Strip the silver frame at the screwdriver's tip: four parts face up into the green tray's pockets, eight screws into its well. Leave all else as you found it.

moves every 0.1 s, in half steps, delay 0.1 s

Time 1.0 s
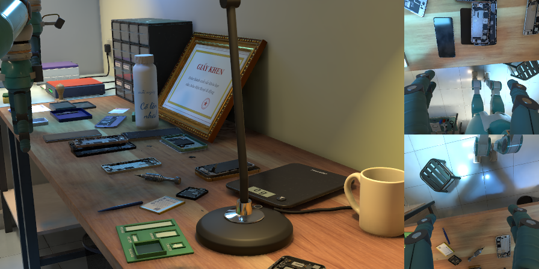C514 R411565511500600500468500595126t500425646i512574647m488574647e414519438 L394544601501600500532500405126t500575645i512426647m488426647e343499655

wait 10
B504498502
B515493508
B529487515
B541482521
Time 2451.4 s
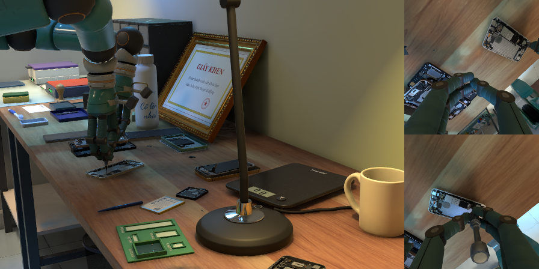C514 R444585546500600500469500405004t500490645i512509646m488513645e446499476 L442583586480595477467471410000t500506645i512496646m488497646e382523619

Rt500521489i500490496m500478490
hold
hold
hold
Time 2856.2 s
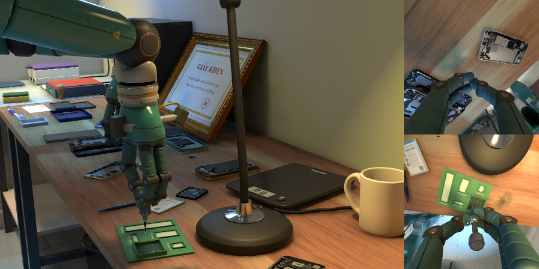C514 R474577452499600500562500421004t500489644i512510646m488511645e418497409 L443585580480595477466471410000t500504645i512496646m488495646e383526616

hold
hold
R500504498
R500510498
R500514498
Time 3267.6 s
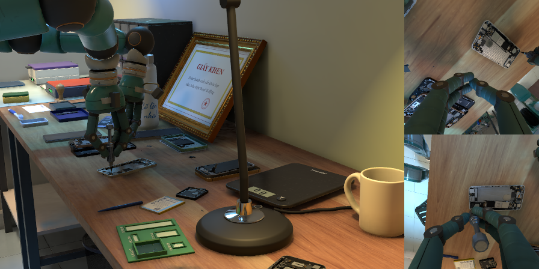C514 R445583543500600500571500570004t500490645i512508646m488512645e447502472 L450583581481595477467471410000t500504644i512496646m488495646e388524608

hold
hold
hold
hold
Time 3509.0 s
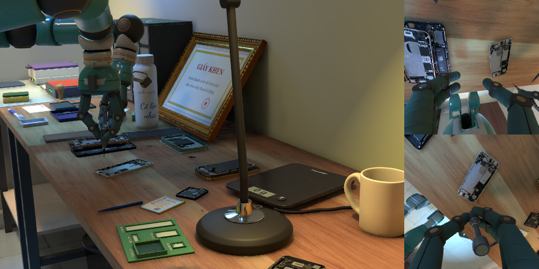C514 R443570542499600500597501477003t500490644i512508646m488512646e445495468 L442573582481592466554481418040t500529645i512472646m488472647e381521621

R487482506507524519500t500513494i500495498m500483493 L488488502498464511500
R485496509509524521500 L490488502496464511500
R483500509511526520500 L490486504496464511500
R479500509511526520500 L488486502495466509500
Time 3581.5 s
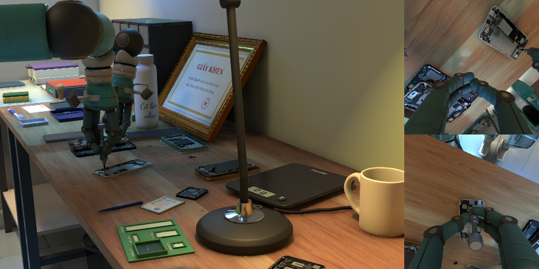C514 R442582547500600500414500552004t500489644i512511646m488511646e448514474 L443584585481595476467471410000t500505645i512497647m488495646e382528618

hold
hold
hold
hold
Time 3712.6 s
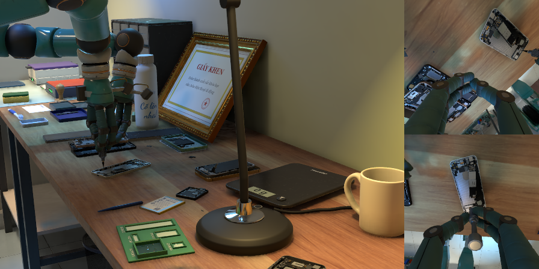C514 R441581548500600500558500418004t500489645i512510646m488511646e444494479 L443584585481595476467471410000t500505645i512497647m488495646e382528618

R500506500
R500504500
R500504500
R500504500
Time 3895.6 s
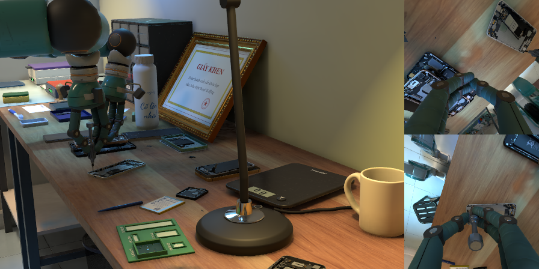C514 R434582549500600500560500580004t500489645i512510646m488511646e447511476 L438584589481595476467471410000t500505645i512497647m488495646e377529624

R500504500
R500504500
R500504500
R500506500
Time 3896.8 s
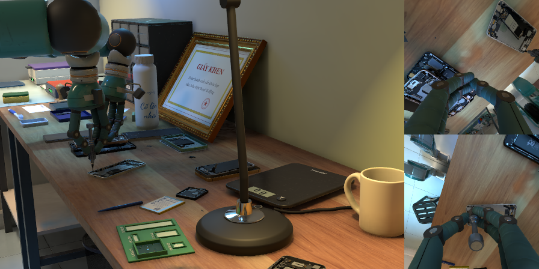C514 R434582549500600500560500580004t500489644i512510646m488511646e447512476 L438584589481595476467471410000t500505645i512497647m488495646e377529624

hold
hold
hold
hold
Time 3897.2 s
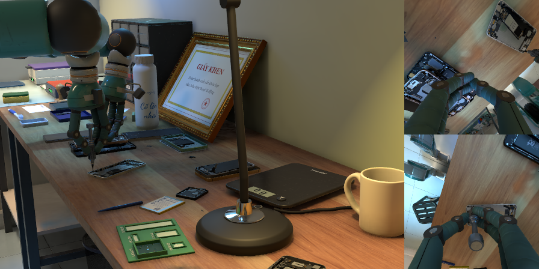C514 R434582549500600500560500580004t500489644i512510646m488511646e447512476 L438584589481595476467471410000t500505645i512497647m488495646e377529624

hold
R500500498
R500496498
R500496500
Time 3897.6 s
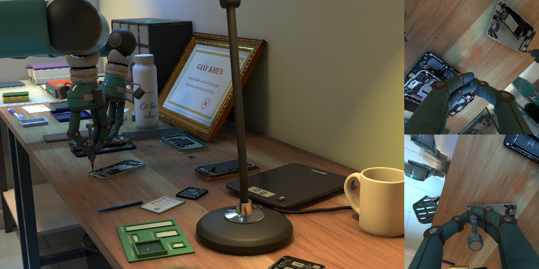C514 R434582548500600500560500580004t500489645i512510646m488511646e447512476 L438584589481595476467471410000t500505645i512497647m488495646e377529624

hold
R500500500
R500502500
R500504500
R500504500
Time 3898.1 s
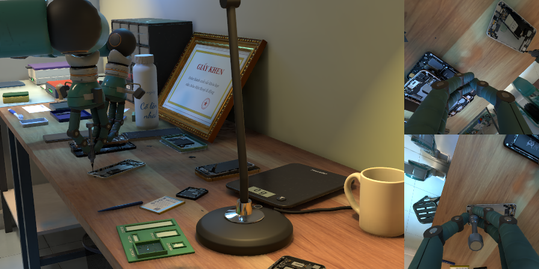C514 R434582549500600500560500580004t500489645i512510646m488511646e447512476 L438584589481595476467471410000t500505645i512497647m488495646e377529624

R500504500
R500504500
hold
hold
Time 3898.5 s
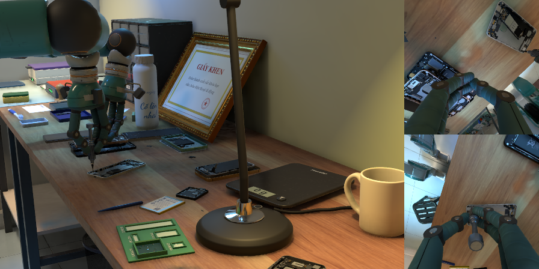C514 R434582549500600500560500580004t500489644i512510646m488511646e447512476 L438584589481595476467471410000t500505645i512497647m488495646e377529624

hold
hold
hold
hold
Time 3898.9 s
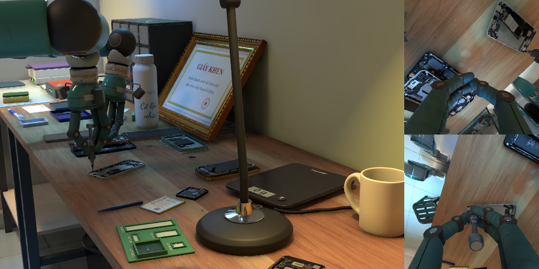C514 R434582549500600500560500580004t500489644i512510646m488511646e447512476 L438584589481595476467471410000t500505645i512497647m488495646e377529624

hold
hold
hold
hold
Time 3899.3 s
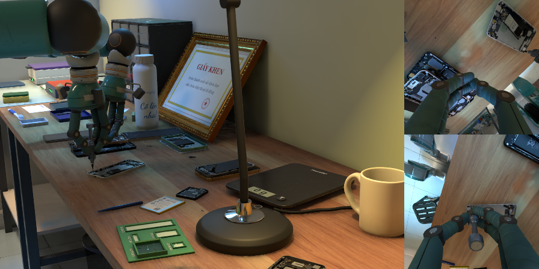C514 R434582549500600500560500580004t500489644i512510646m488511646e447512476 L438584589481595476467471410000t500505645i512497647m488495646e377529624

hold
R500504498498470500500
R502504498498438500500
R502504498500414500500
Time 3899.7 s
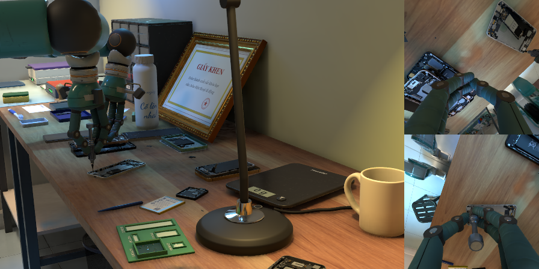C514 R434582549500600500547500588004t500489644i512510646m488511646e447512476 L438584589481595476467471410000t500505645i512497647m488495646e377529624

R502506498500402500500e500498500
R502506498498396500500
R502504500498396500500
R502504500498396502500
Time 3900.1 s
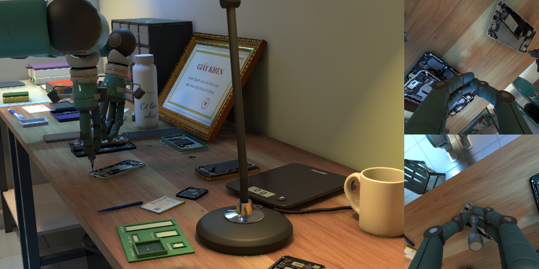C514 R434582548500600500488500599004t500489644i512510646m488511646e447512476 L438584589481595476467471410000t500505645i512497647m488495646e377529624

R502506500500396502500e500500500
R502506500500394500500
R502504500500402500500
R500504500498438500500
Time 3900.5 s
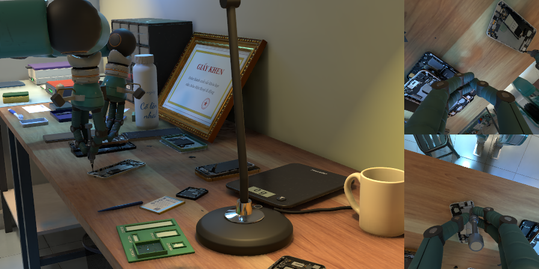C514 R435582549500600500423500564004t500489644i512510646m488511646e447512476 L438584589481595476467471410000t500505645i512497647m488495646e377529624

R500506498498476500500
hold
hold
hold
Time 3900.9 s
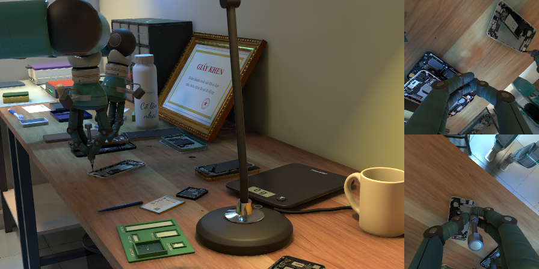C514 R435582549500600500408500540004t500489644i512510646m488511646e447512476 L438584589481595476467471410000t500505645i512497647m488495646e377529624

hold
hold
hold
hold
hold
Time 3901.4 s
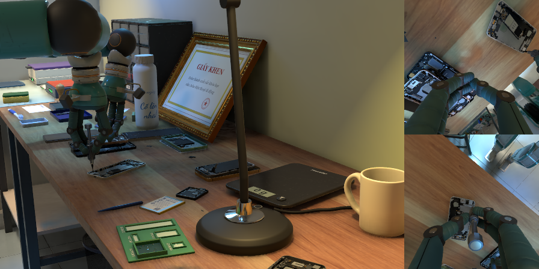C514 R435582549500600500408500540004t500489644i512510646m488511646e447512476 L438584589481595476467471410000t500505645i512497647m488495646e377529624

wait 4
R500504500500470500500
R500504500500438500500
R500504500498416500500e500498502
R500504500498404500500
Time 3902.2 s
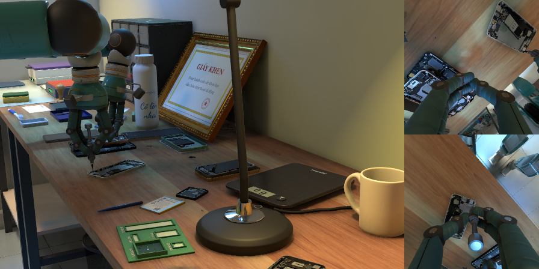C514 R435582549500600500401500512004t500489644i512510646m488511646e447512476 L438584589481595476467471410000t500505645i512497647m488495646e377529624

R500504502498396500500
R500504502500396500500e500500500
R498504500500396500500
R498504500498396500500
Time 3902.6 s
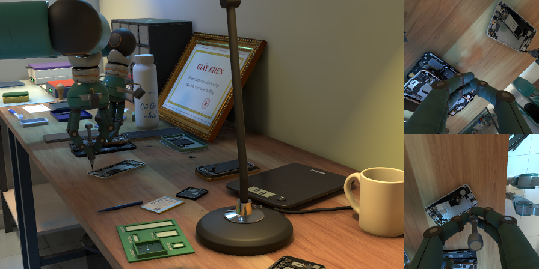C514 R435582549500600500414500450004t500489644i512510646m488511646e447512477 L438584589481595476467471410000t500505645i512497647m488495646e377529624

R498504502498394500500e499500506
R498504500498402500500
R498504500500438500500
R498504500500476500500
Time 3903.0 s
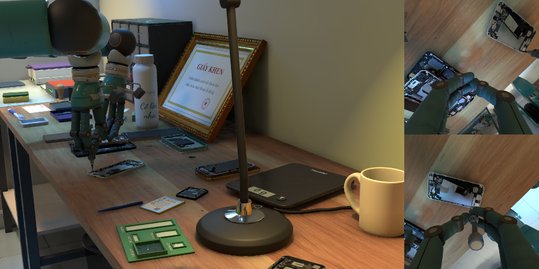C514 R435582550500600500471500404004t500489644i512510646m488511646e447512477 L438584589481595476467471410000t500505645i512497647m488495646e377529624

R500504498
hold
hold
hold
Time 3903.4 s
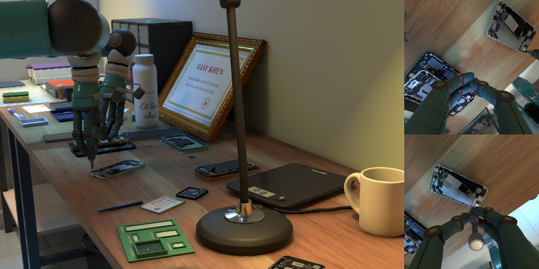C514 R435582550500600500481500402004t500489644i512510646m488511646e447512477 L438584589481595476467471410000t500505645i512497647m488495646e377529624

R500500500
R500496500
R500496500
hold
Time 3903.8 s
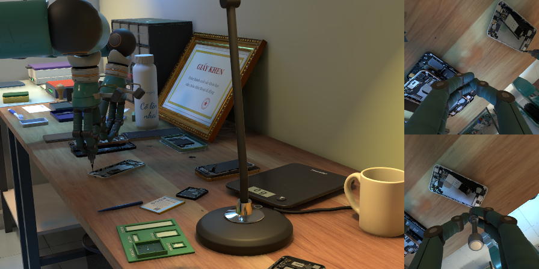C514 R435582550500600500481500402004t500489645i512510646m488511646e447512477 L438584589481595476467471410000t500505645i512497647m488495646e377529624

R500500498
R500502498
R500504500
R500504500
R500504500
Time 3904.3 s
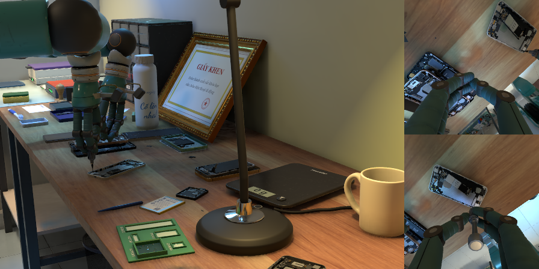C514 R435582549500600500481500402004t500489644i512510646m488511646e447512477 L438584589481595476467471410000t500505645i512497647m488495646e377529624

R500506500
hold
hold
hold
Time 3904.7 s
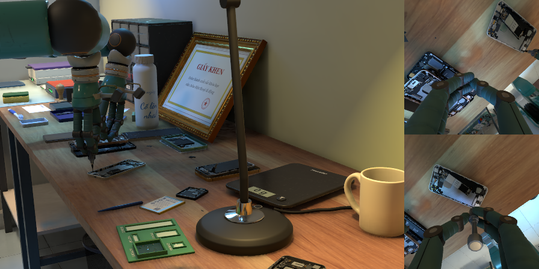C514 R435582550500600500481500402004t500489644i512510646m488511646e447512477 L438584589481595476467471410000t500505645i512497647m488495646e377529624

R500500498
R500496498
R500494500
hold
R500500500
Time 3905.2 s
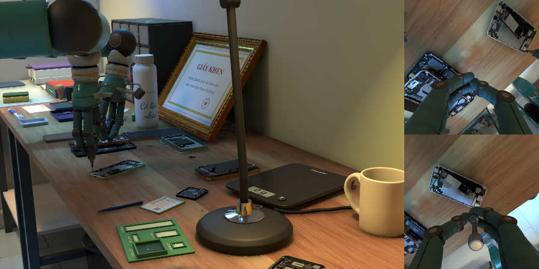C514 R435582549500600500481500402004t500489645i512510646m488511646e447512477 L438584589481595476467471410000t500505645i512497647m488495646e377529624

R500504500
R500506500
hold
R500504500
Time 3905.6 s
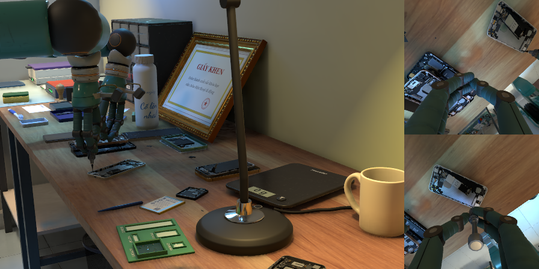C514 R435582549500600500481500402004t500489645i512510646m488511646e447512477 L438584589481595476467471410000t500505645i512497647m488495646e377529624

hold
R500504500
hold
hold
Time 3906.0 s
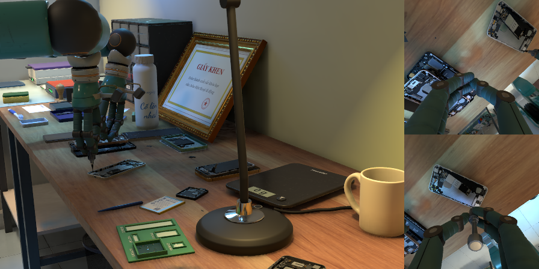C514 R435582549500600500481500402004t500489644i512510646m488511646e447512477 L438584589481595476467471410000t500505645i512497647m488495646e377529624

hold
R500502500
R500500500
R500498500
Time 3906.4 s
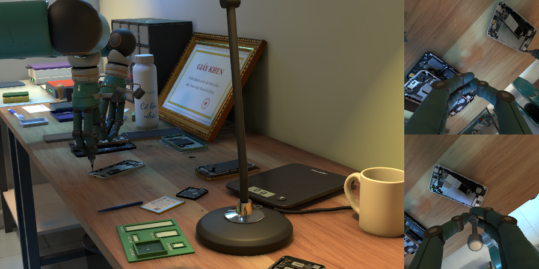C514 R435582549500600500481500402004t500489644i512510646m488511646e447512477 L438584589481595476467471410000t500505645i512497647m488495646e377529624

R500496500
R500492500
R500488500
R500488500500506500500
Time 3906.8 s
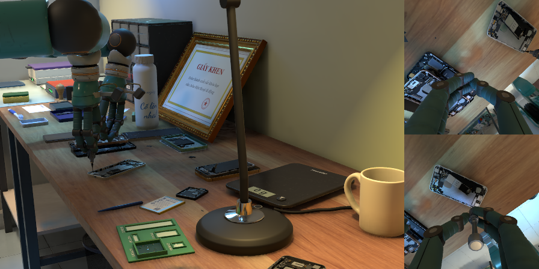C514 R435581549500600500481500402004t500489645i512510646m488511646e447512477 L438584589481595476467471410000t500505645i512497647m488495646e377529624

R500492500500542500500e500490498
R502496500500580500500e500492498
R502500498500598500500
R502502498500602500500
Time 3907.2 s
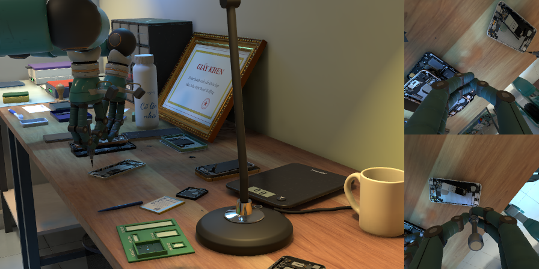C514 R435580549500600499437500422004t500489645i512510646m488511646e447510477 L438584589481595476467471410000t500505645i512497647m488495646e377529624

R502500498500602500500e500496500
R502498498500604500500
R500500498500604500500
R500500498500602500500
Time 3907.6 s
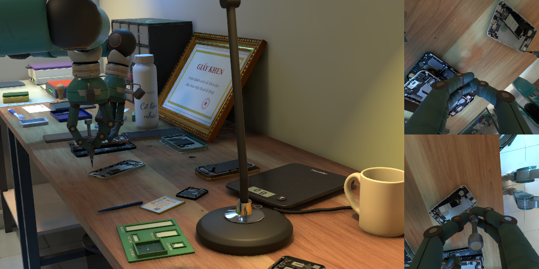C514 R435580549500600499403500477004t500489644i512510646m488511646e447510476 L438584589481595476467471410000t500505645i512497647m488495646e377529624

R499500496500602500500e500494498
R499500496500602498500
R498500498500604498500
R498500500502602500500
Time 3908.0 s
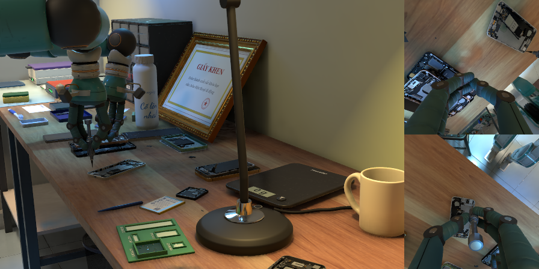C514 R435580548500600499419501558004t500489644i512510646m488511646e447510476 L438584589481595476467471410000t500505645i512497647m488495646e377529624

R498500500502602500500e500498500
R498500498500604500500
R498500500500602500500
R498500500500596500500e500492498
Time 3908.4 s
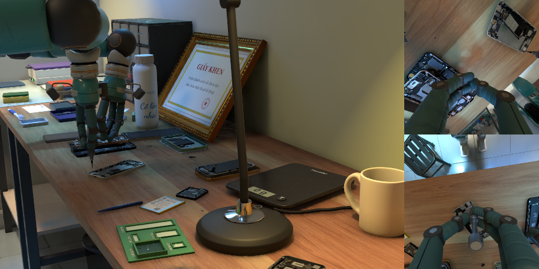C514 R435580548500600500481500598004t500489645i512510646m488511646e447510476 L438584589481595476467471410000t500505645i512497647m488495646e377529624

R498500500500562500500
hold
R500500500
hold
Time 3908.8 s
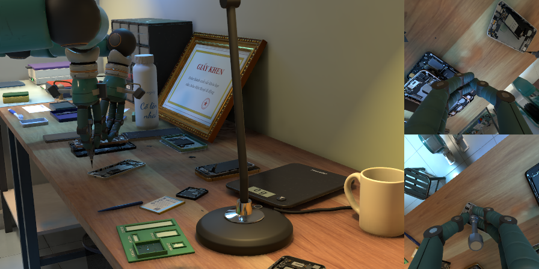C514 R434580548500600499508501600004t500489644i512510646m488511646e447509476 L438584589481595476467471410000t500505645i512497647m488495646e377529624

R500500500500506500500
R500500500500544500500
R498500500500582500500
R498500502500602500500
